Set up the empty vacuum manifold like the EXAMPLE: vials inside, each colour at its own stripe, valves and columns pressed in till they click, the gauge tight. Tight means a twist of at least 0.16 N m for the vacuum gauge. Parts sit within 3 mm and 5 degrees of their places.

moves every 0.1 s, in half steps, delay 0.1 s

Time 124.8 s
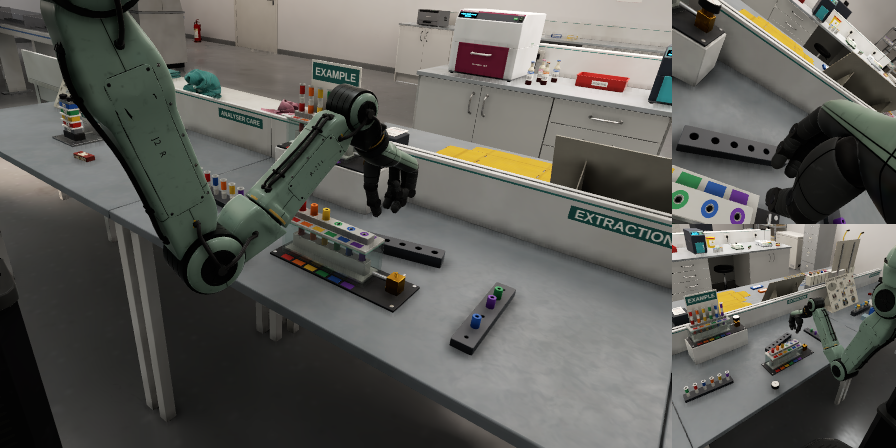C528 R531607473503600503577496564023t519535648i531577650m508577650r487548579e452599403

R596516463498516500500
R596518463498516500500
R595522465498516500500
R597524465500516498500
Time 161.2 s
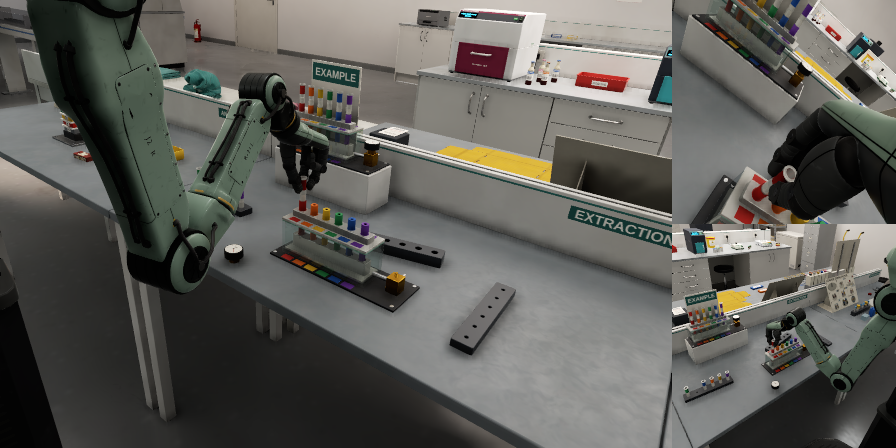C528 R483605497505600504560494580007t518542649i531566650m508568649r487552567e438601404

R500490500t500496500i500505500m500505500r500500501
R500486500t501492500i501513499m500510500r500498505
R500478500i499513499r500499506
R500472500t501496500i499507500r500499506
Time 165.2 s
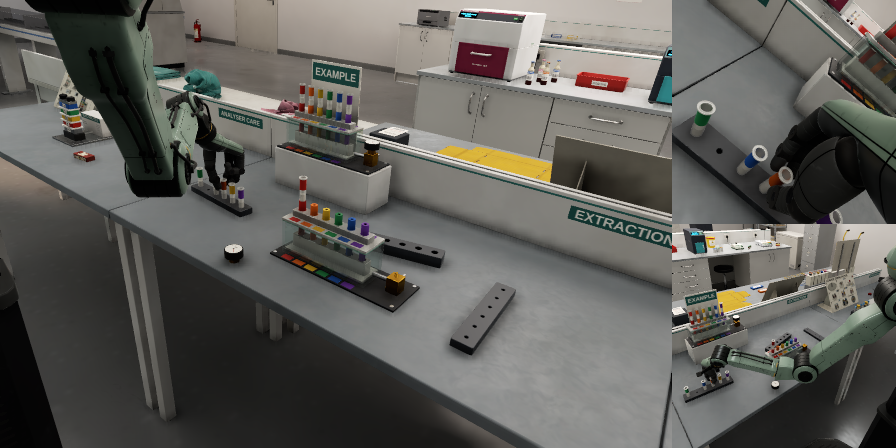C528 R424633559500600500559500580015t519538648i530572650m508573649r487548580e422582447

R500494500t500503500i500495500m500496500
R500486500t500503500i500495500m500496500
R500476500t500499500i500500499m500496500
R500468498i500501499m500496500
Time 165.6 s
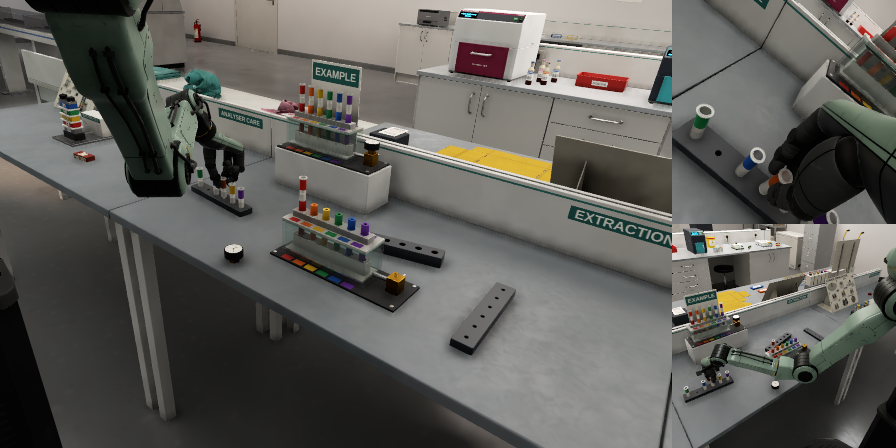C528 R424631559500600500559500580009t519540649i531568651m508569650r487548580e422582447

R505458497t500501500i500499500m500501500
R509450496t501508498i499495499m500499499r500500499
R521438488t501513497i499493498m500497498r500500496
R536430475
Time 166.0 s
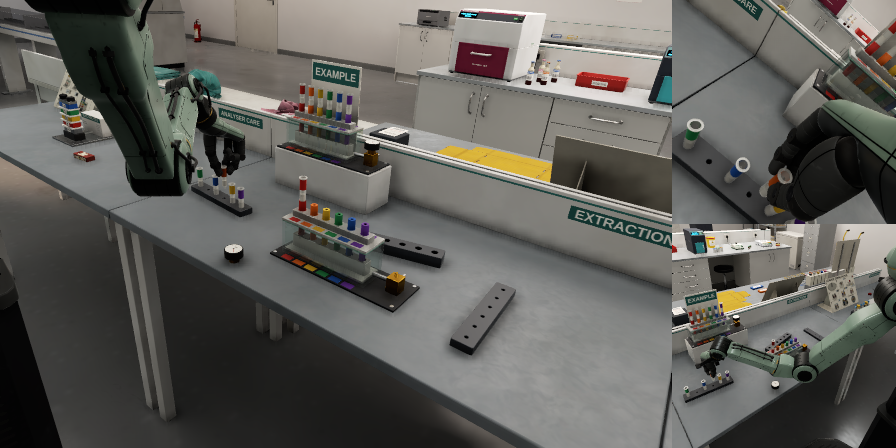C528 R425621558500600500559500581007t519541648i531567650m508568649r487548579e422582447

R551436460t501512497i499493498m499495498r500500496
R564446448t501512496m499494497r500500497
R572458441t501514495i498492497m499493497r500500497
R576466438i498492497r500500497
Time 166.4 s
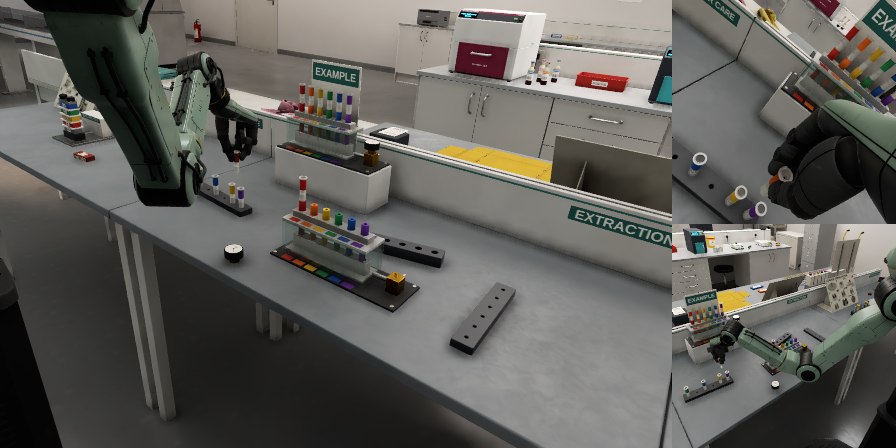C528 R437607549499600501559499581005t519543648i531567650m508567649r487548574e427585443

R577474436498500498500t501514496i498491497m500493497r500501497
R577476436r500501497
R577478434498502500500
R579482435500502500500t501515495r500501498
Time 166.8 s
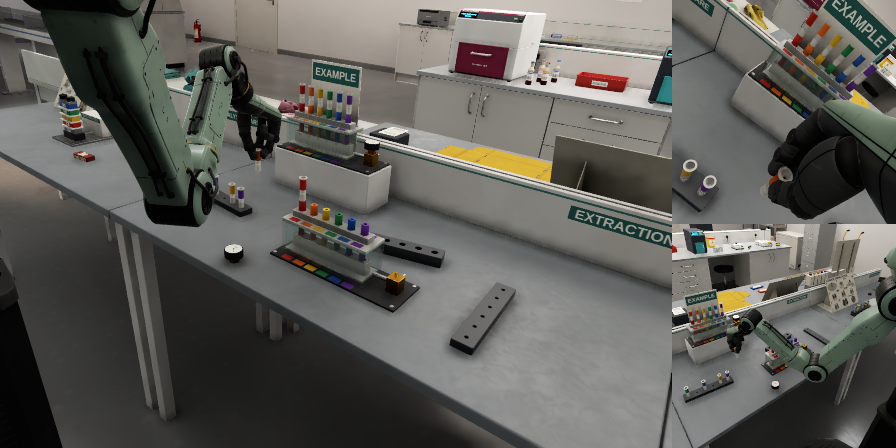C528 R454601535500600501559499580004t519543648i531566650m508567649r487549570e433590435

R579484435
R579484435
R579482437r500502499
R577484436498502498500
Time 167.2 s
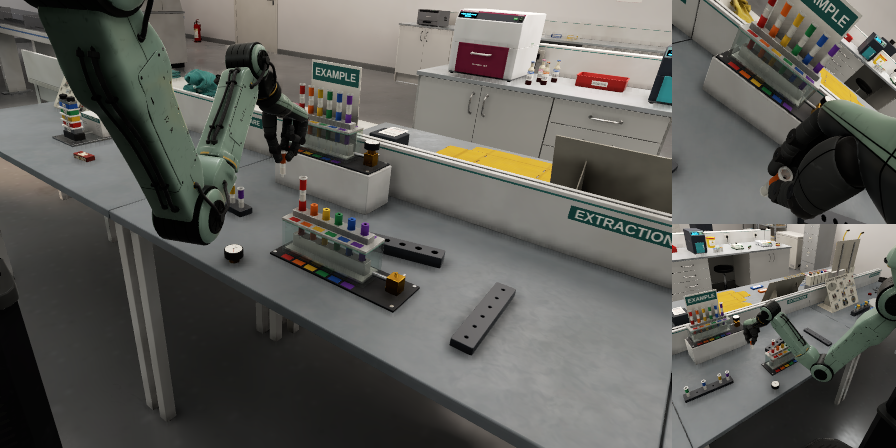C528 R472597520500600502560498580004t519543648i531566650m508567649r487550569e440593427

R575484434
R570486429500500498500
R557490424
R541496423
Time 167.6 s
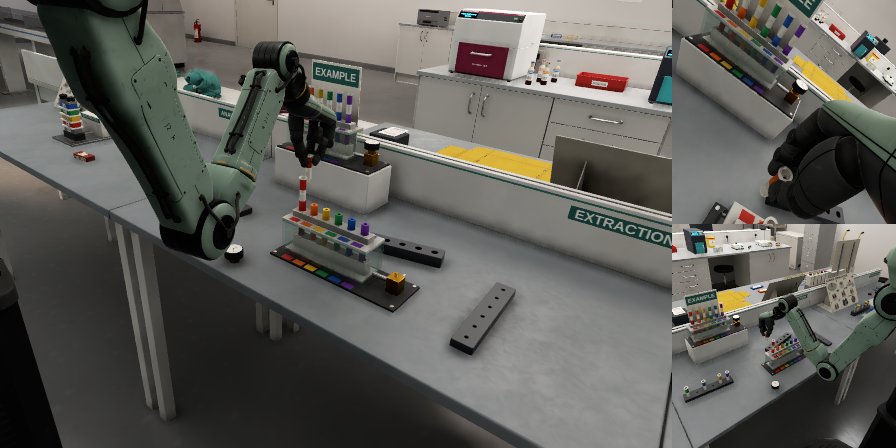C528 R487594505501600503560497580004t519543648i531566650m508567649r487552568e445595420

R518506432
R500518449
R496524472
R498524491
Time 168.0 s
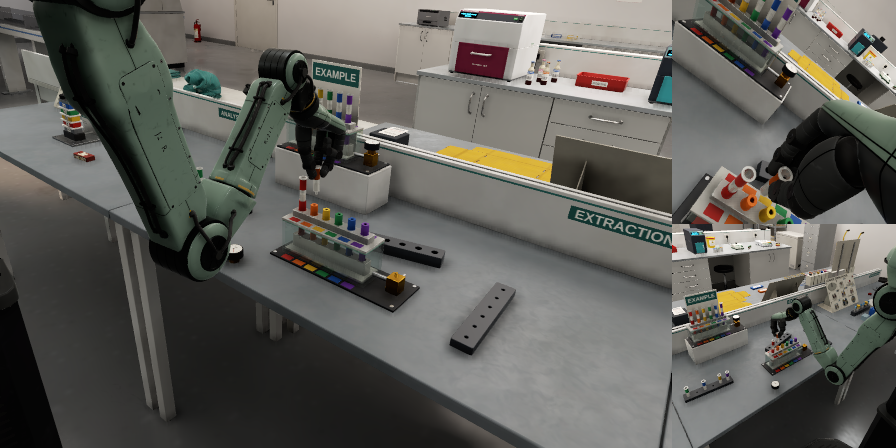C528 R491596491502600503560497580004t519543648i531566650m508567649r487552568e445598410

R500516502
R500506502
hold
hold
R500506498508502502500
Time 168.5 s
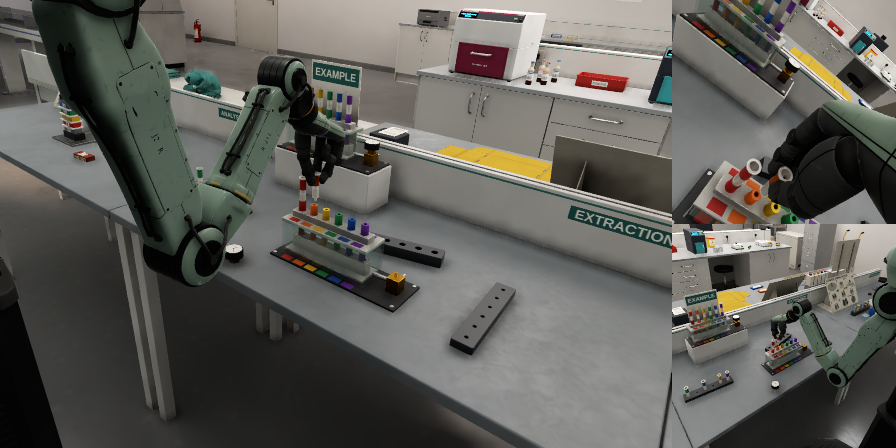C528 R491599491502600502560497580004t519543648i531566650m508567649r487552568e443599408

R501512496511502504500
R499512496509500504500
R500512498
R500512500
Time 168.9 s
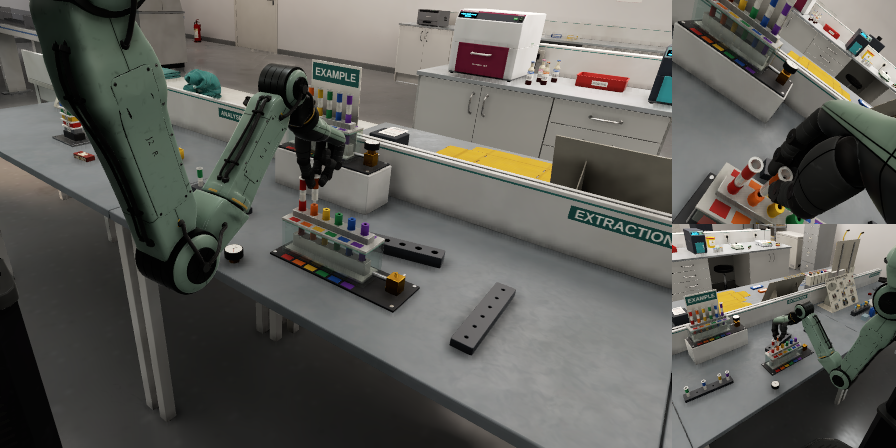C528 R491601491499600508561494579004t519543648i531566650m508567649r487552568e441600403

R500514500
R500516500
R500516500
R500516498
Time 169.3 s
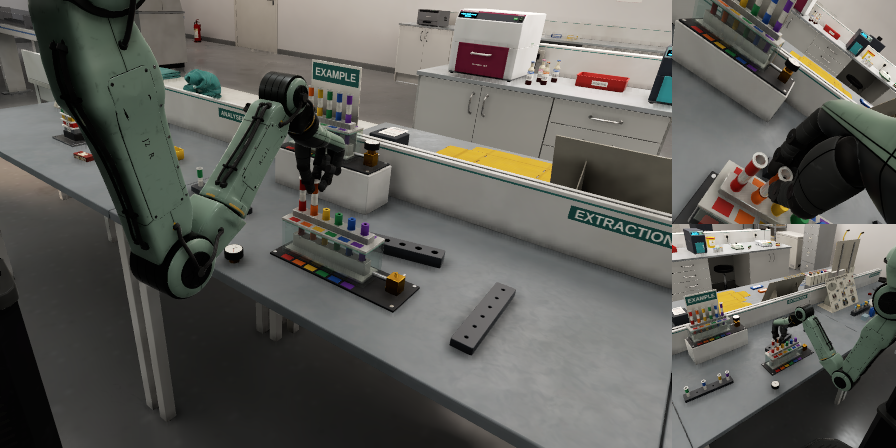C528 R491603491499600509561494579004t519543648i531566650m508567649r487552568e440601401

R500522500
R500526500t500514495i498490496
R500528500
Rt502514495i498492497
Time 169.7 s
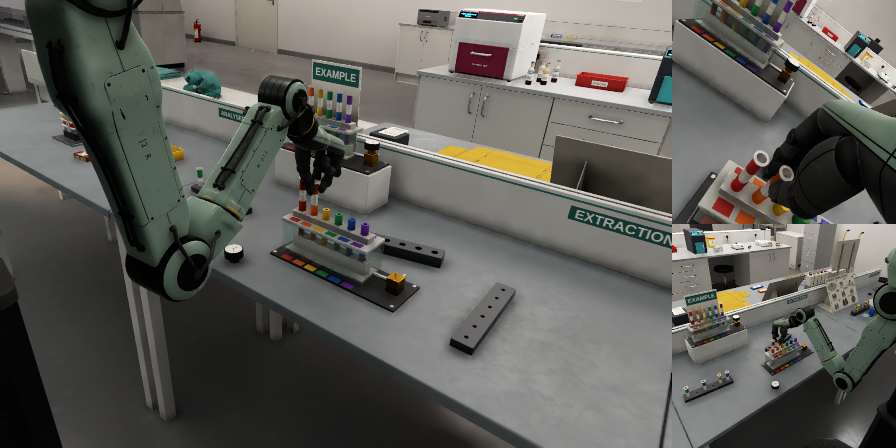C528 R491604491500600510561492579003t519544648i531566650m508566649r487552568e439601400

hold
hold
R498516500t501507498i499496499m500497499
R498510500t500499500i500499500m500499500
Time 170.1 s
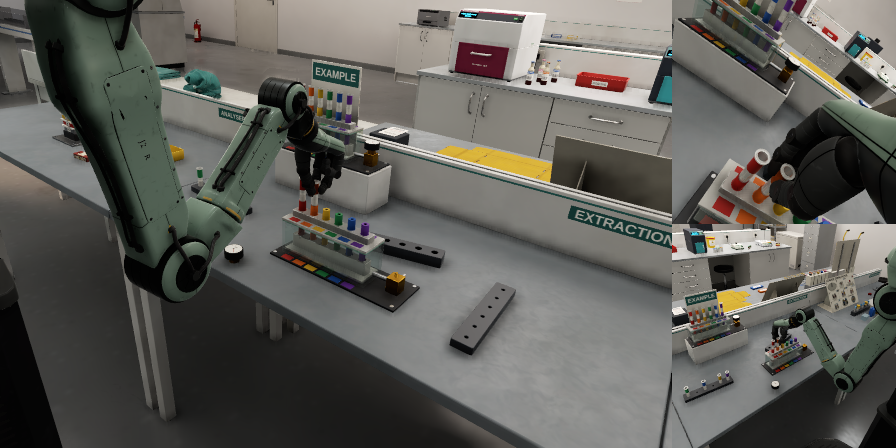C528 R491605491500600510561492579002t519544647i532566650m508566648r487552568e439601400

R500510500i500500499m500501500
R500508500t500499500
R500502500i500501500m500502500
R500496500t500499500i500502500m500502500
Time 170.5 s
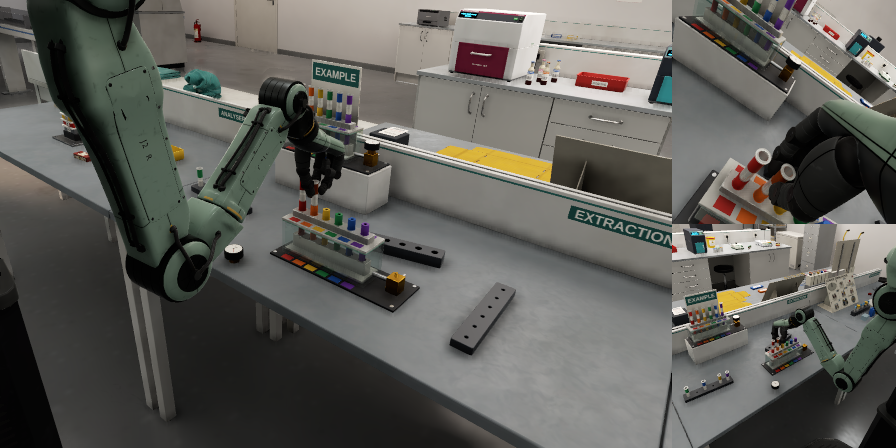C528 R491605491499600509561493579006t518542648i532567649m508566648r487552568e439601400

R500490500t500495500i500506500m500506500r500500501
R500486500t501491500i500513500m500512501r500498505
R500480500t501493501i498512501m500511502r500497508
R500472500i499506501m500506502r500497508
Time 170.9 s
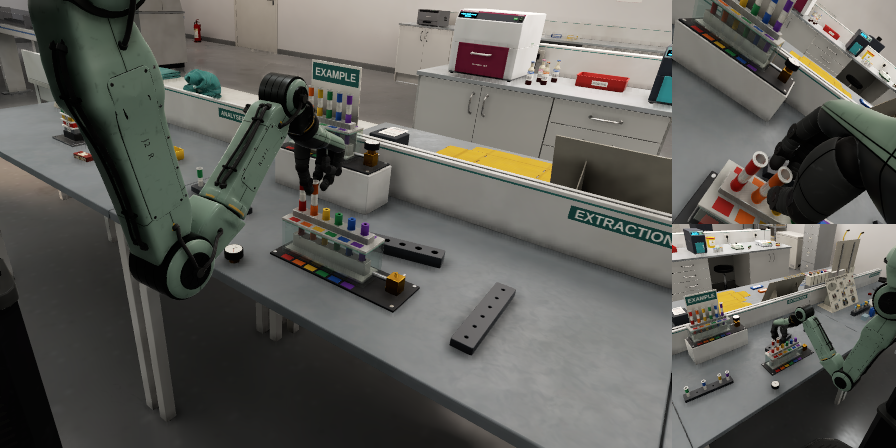C528 R491603491499600509561494579022t519535648i532576650m508576649r487550571e440601401

R500464500i499500500m500501501r500499506
R497460504
R484462517r500500502
R466470534498500500500
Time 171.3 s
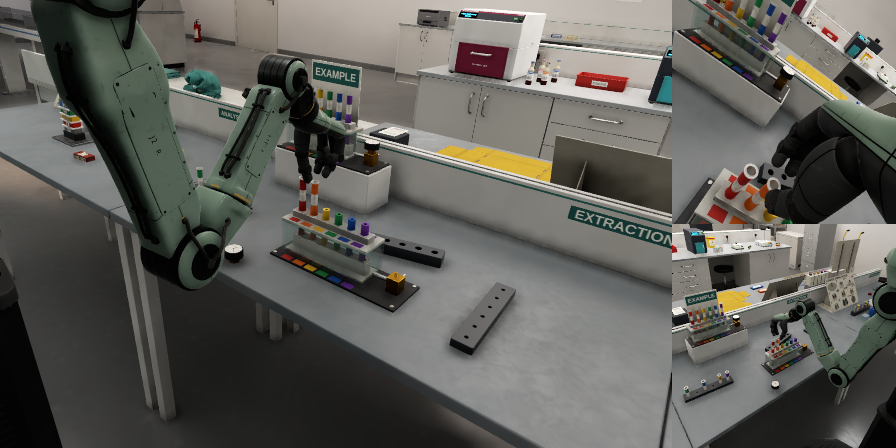C528 R490595492500600509561493579027t519533649i531579650m508579650r487548579e443600406

R448484554496500499500
R432496572
R425506576498498500500
R425512576498498500500
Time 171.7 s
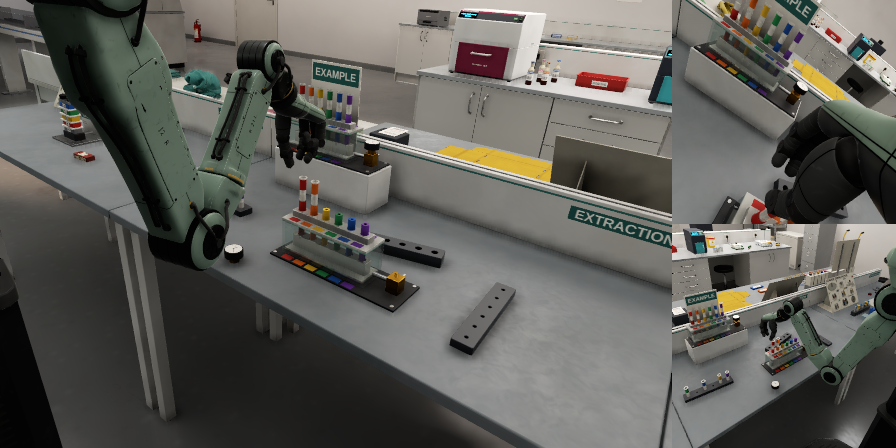C528 R477592505500600507561495579027t519533649i531579650m508579650r487548579e442597415

R427518575498500502500
R427522575498500502500
R429524577498498500500
R429528575
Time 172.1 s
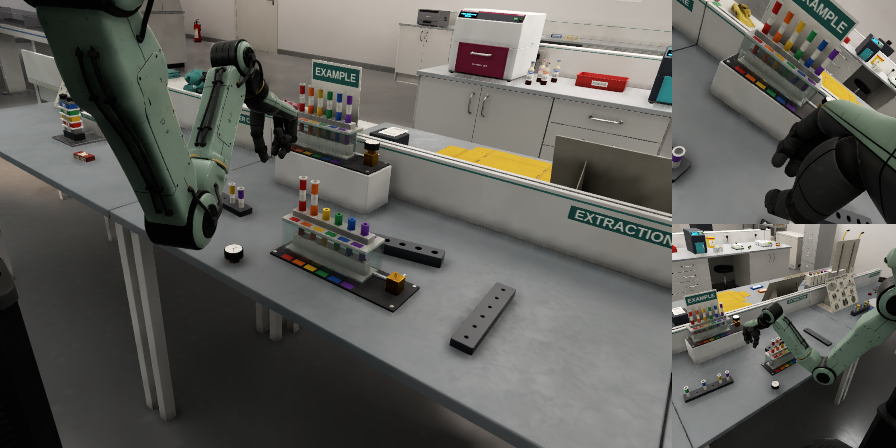C528 R461596521500600504560497580027t519533649i531579650m508579650r487548579e437594425

R429532573500500500500
R430536571500500500500
R432540570500498500500
R435546568498500502500
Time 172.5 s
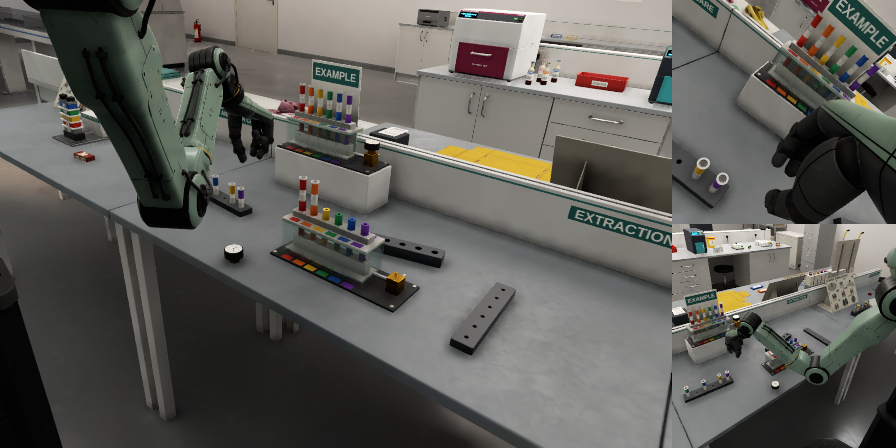C528 R445604538501600502560498580027t519533649i531579650m508579650r487548579e431590434

R440554563
R448558554
R466558536502498500500
R482554519
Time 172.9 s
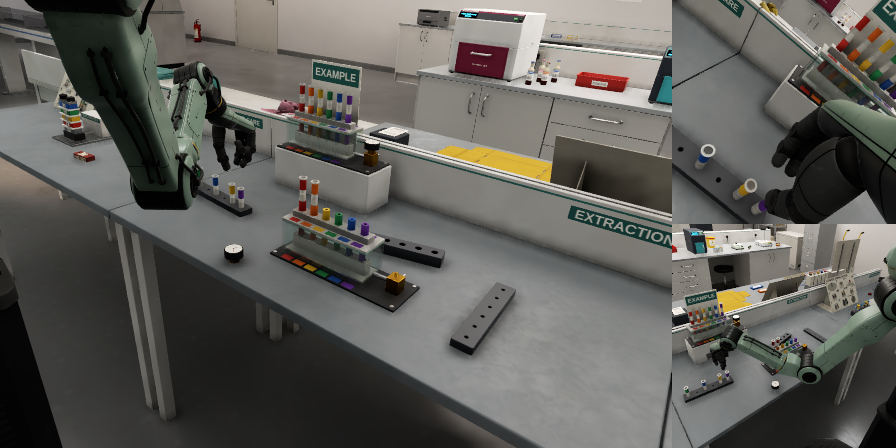C528 R433616551500600500560500580026t519533649i531579650m508579650r487548579e426586442

R494542507
R500530502
R502516500
hold
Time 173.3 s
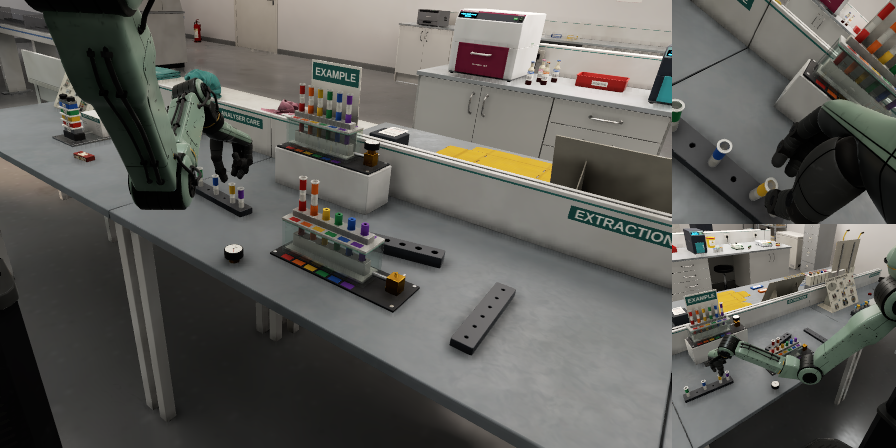C528 R431624553500600500560500580026t519533649i531579650m508579650r487548579e425586442

R502500498
hold
hold
hold
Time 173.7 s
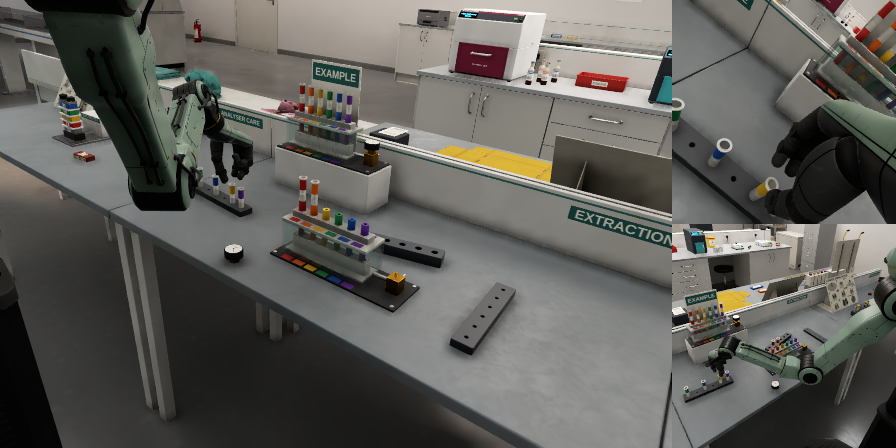C528 R431624552500600501560500580026t519533649i531579650m508579650r487548579e425586441

R500506500498500500500
R500516498
R500530498
R500542498t500502500i500499500m500498500
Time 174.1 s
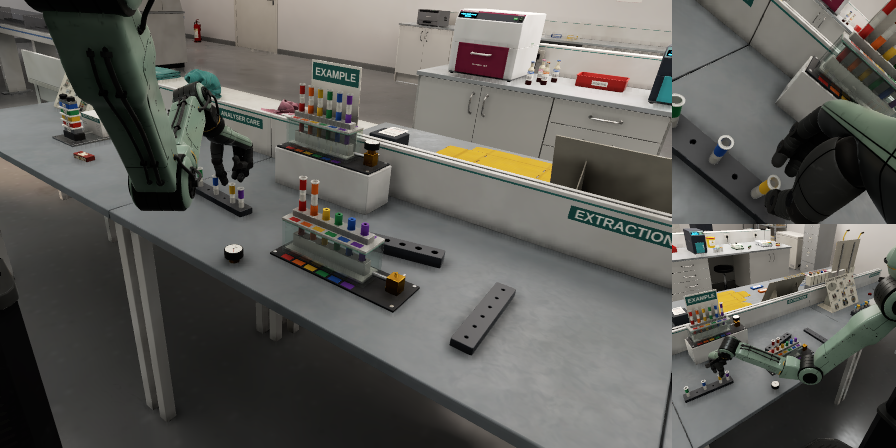C528 R431627552500600500559500580026t519533649i531579650m508579650r487548579e425586441

R500532500t500505500i500495500m500495500
R500518500m500495500
Rt500504500i500495500m500495500
Rt500504500i500495500m500495500
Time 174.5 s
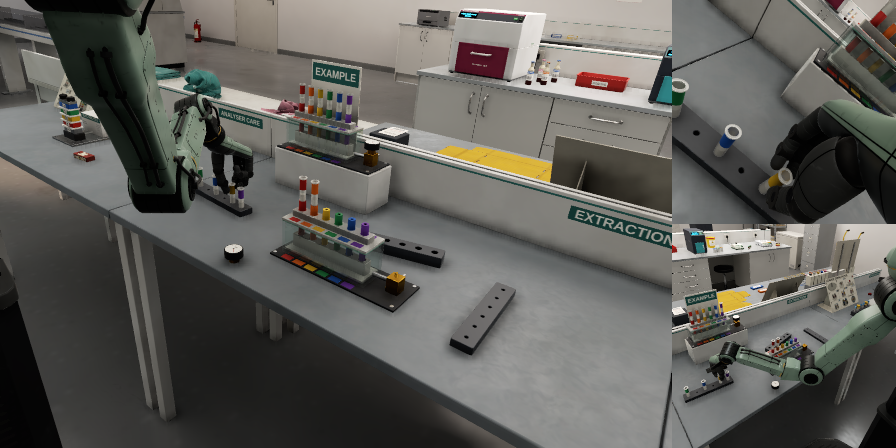C528 R431633552500600500560500580017t519538649i531574650m508574650r487548579e425586441

Rt500504500i500495500m500495500
Rt500504500i500495500m500495500
R500494500t500504500i500495500m500494500
R500486500t500499500m500497500
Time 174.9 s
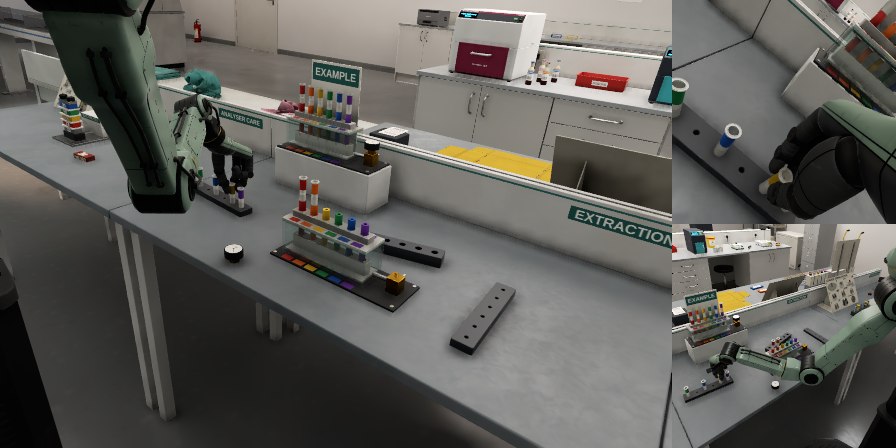C528 R431633552500600500560500580008t520541649i531569650m508568650r487548579e425587440

R500476500t500506498i499498499m500498498
R502468500t501513496i498496498m500496497r500500497
R504460499t502518494i498494497m500494496r500500496
R511450496t501516495
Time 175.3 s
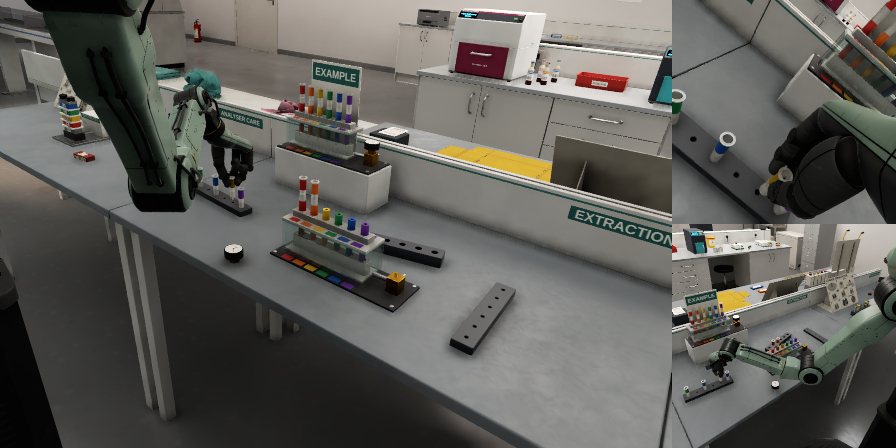C528 R432627552500600500559500580005t520543648i530568650m508567650r487548578e425586441

R523438488i499491497m499493497r500500497
R537428479t500513496i499492498r500500497
R552434466t500511497i499493498m500494498r500500497
R565446452t500513496i498492497r500501497
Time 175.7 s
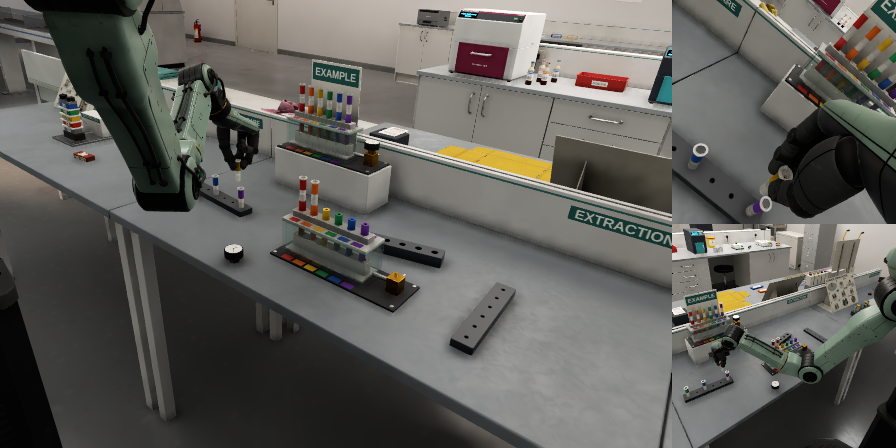C528 R438613549500600500559499580004t520544648i531568650m507566649r487548573e427586441

R573460444t500515495m500493497r500501497
R576468440500502500500r500501497
R576474438r500501497
R576476438
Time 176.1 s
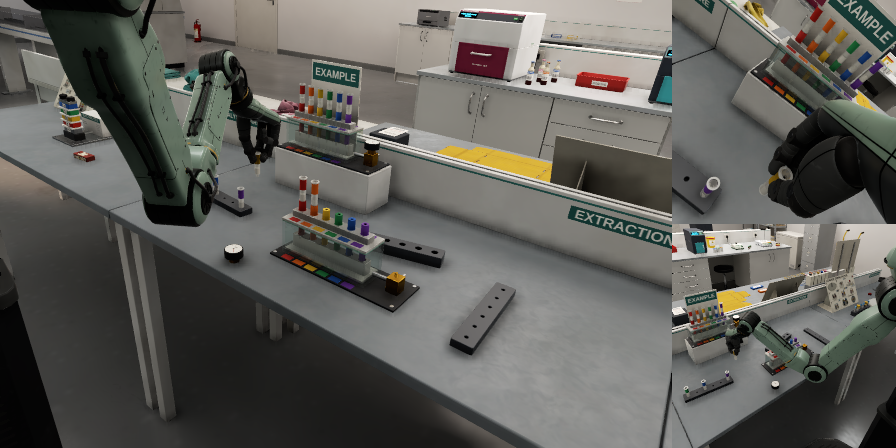C528 R454604536500600501560499580004t520544648i531567650m508566650r487550569e433590435

R579478437498500498500
R577482436r499502499
R577482436
R577482436
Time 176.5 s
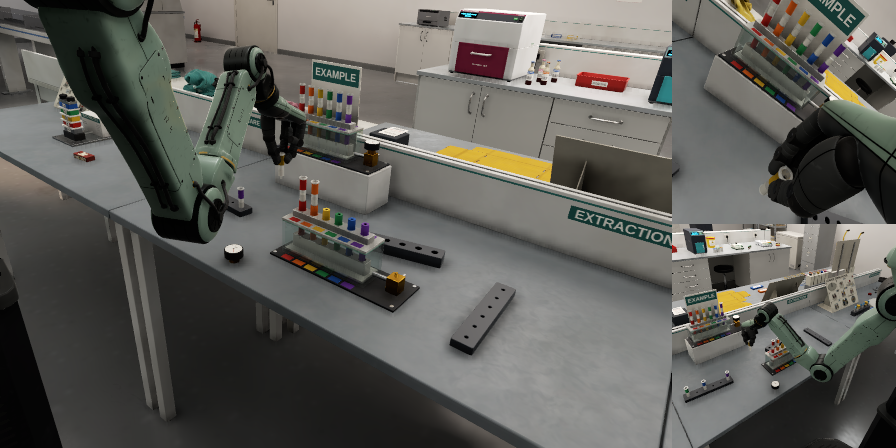C528 R470599522501600501560499580004t520544648i531567650m508566650r486551567e439593428

R577482436500502498500
R575482434
R574482432
R568486428
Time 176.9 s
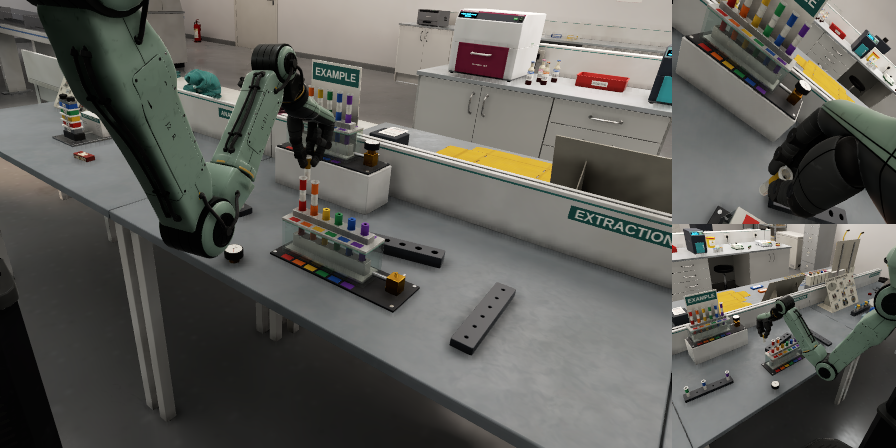C528 R487595508502600502560497580004t520544648i531567650m508566650r486552567e445595421

R555492424
R540496425500500498500
R518506434
R500516449
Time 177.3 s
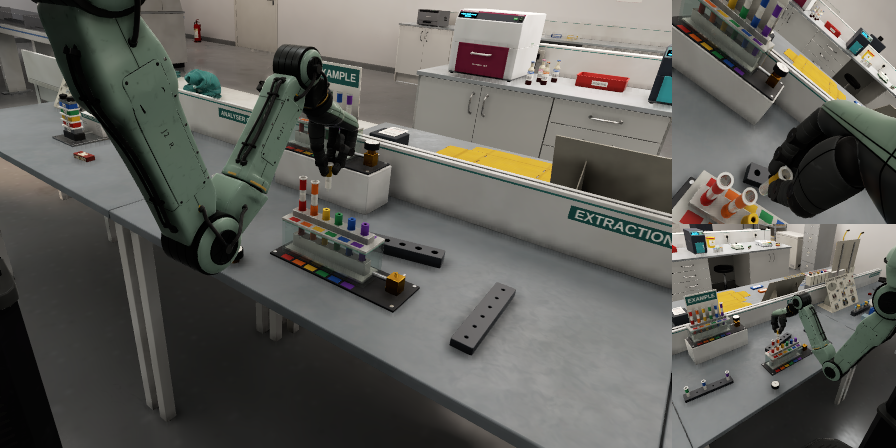C528 R498594491502600503560496580004t520544648i531567650m508566650r486552567e448597413

R496524472
R498526491
R500516500
hold
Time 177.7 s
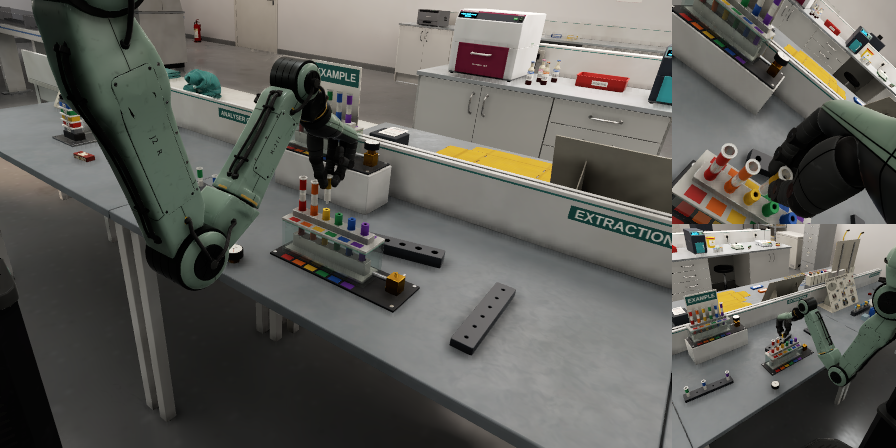C528 R497598486502600502560497580004t520544648i531567650m508566650r486552567e445599406

hold
hold
R500506498504500501500
R498512498506500501500
R498512498
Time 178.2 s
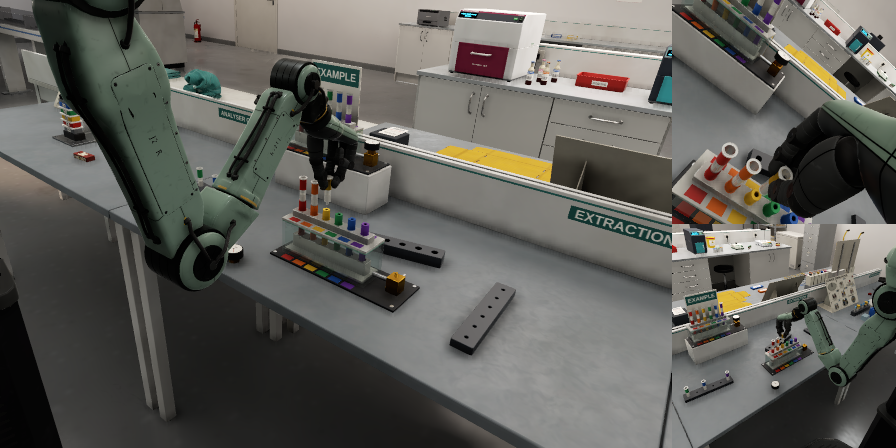C528 R498599486502600503560496580004t520544648i531567650m508566650r486552567e444600405

R500512498
R502514500
R500514500
R500514500
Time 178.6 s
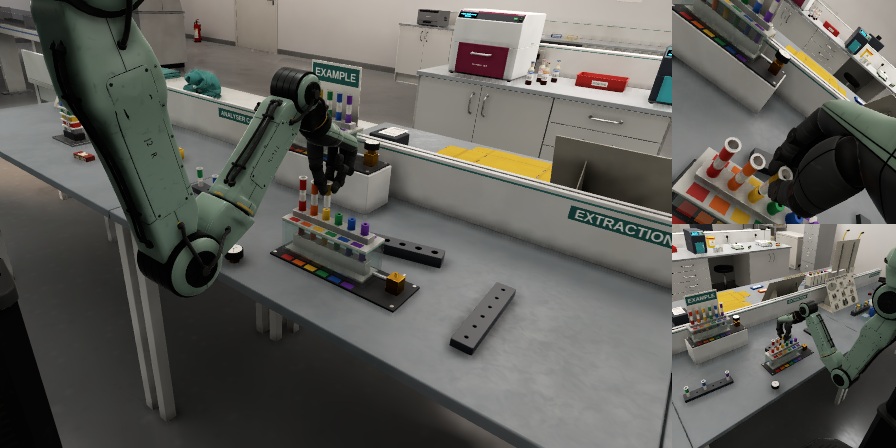C528 R498602486502600505560495580004t520544648i531567650m508566650r486552567e443600402

R500514500
R498516500
R498522500
R500524500500500502500
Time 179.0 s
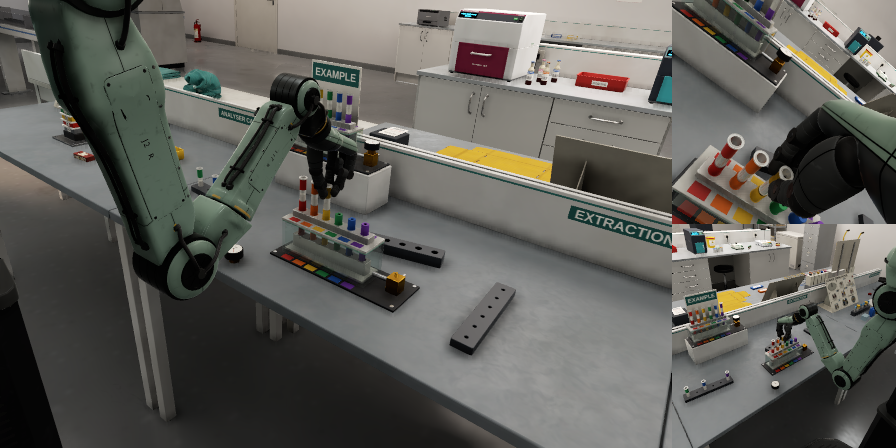C528 R497604486502600505560494579003t520544648i531567650m508566649r486552567e442601401

R500526500
R500526500
hold
R500524500
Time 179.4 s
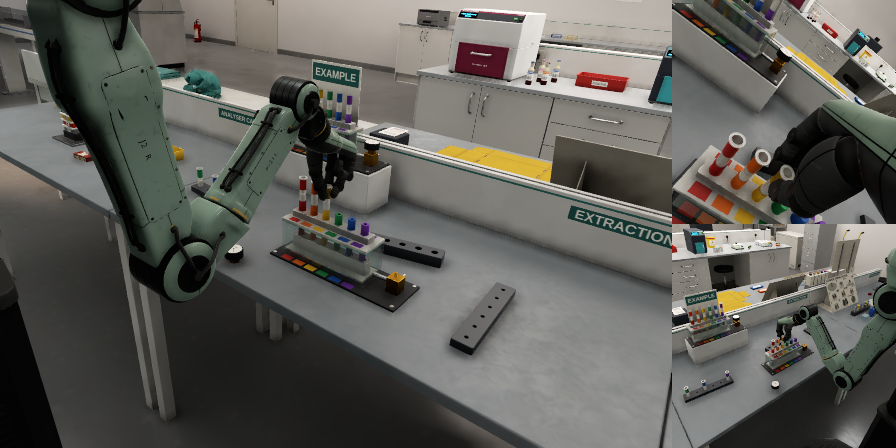C528 R498605486502600506560494579003t520544648i531567650m508566649r486552567e441601400

hold
R500522500t501511496i499494498m500495498
R500516500t500504499i500498499m500498499
R500510500t500499500i500501500m500501500
R500508500
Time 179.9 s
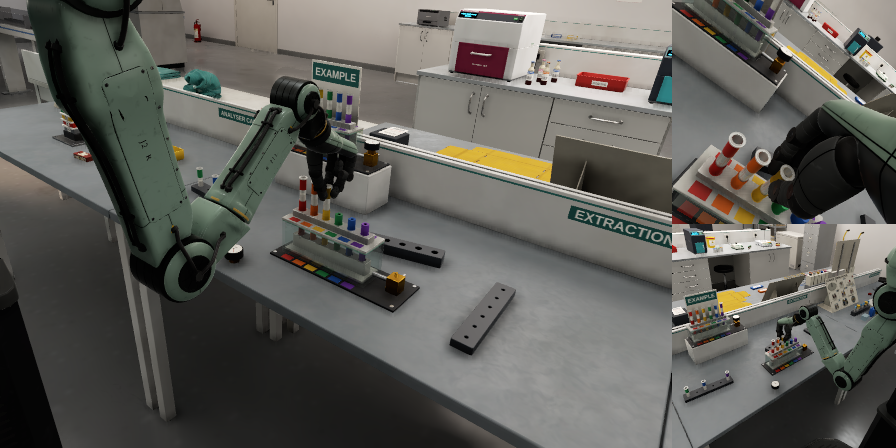C528 R498605486502600506560494579004t520543648i531567650m508566649r486552567e441601400

R500506500i499501500m500501500
R500498500t500499500i500501500m500501500
R500492498t500498500i500503500m500504500
R500484500t500493500i500508500m500509501r500498503
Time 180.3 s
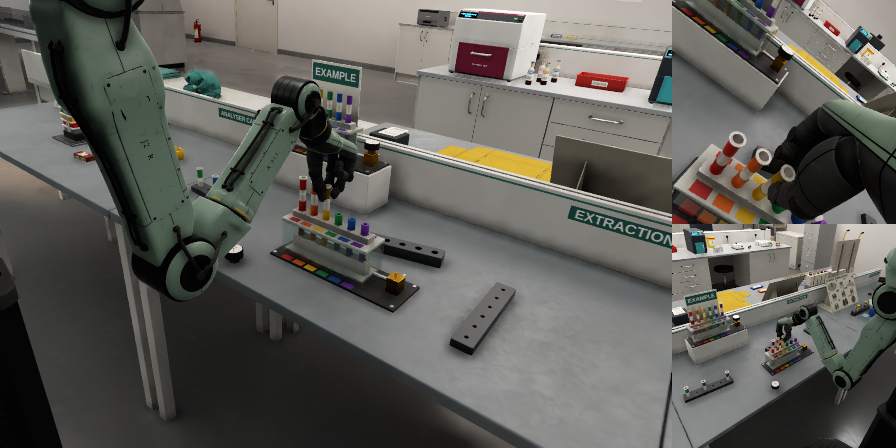C528 R498605486501600505560495580008t519541648i531569650m508568649r486552567e441601401

R500474500t500492500i500510500m500512501r501497507
R500460500t500495500i500507500m500508501r501497508
R497452504t500498500m500503500r500499507
R479456520500498500500r500500505
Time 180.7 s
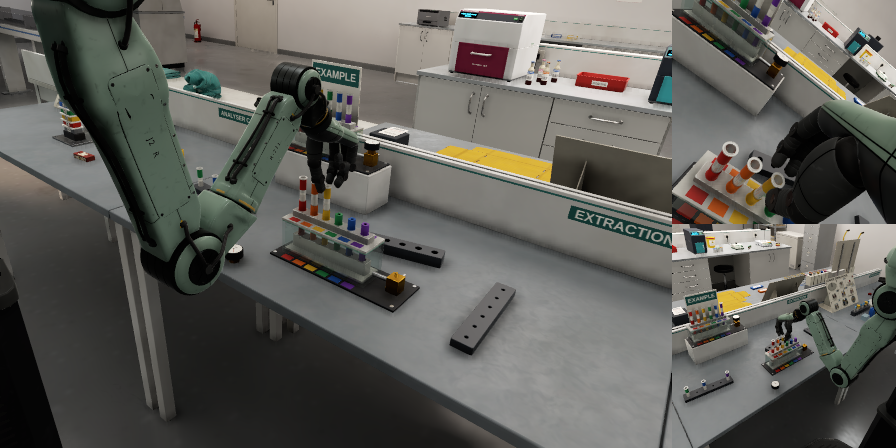C528 R497598486502600505560495579026t519534648i531579650m508579650r487549575e444600404

R459468540498494500500
R441482559498492502500r500500502
R430492571498494502500
R426500572500494500500
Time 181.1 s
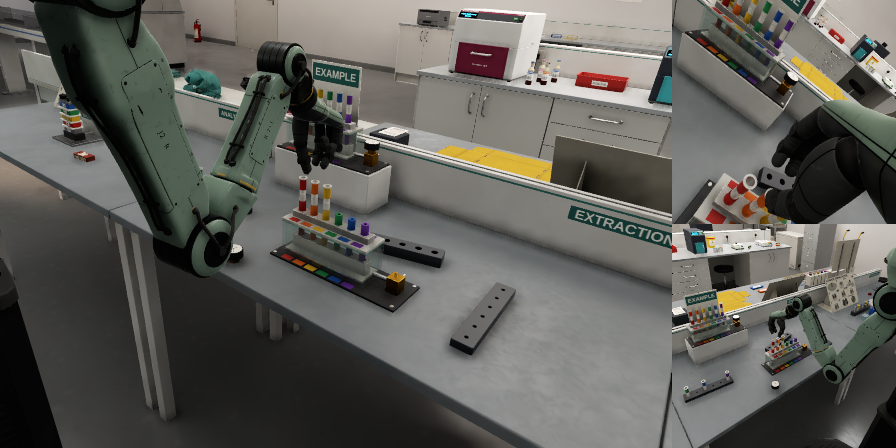C528 R487592496501600504557496582026t519534648i531579650m508579650r486549579e445598412

R424504572500494500500
R426506572500494502500
R425508574500494502500
R425512574500494500500
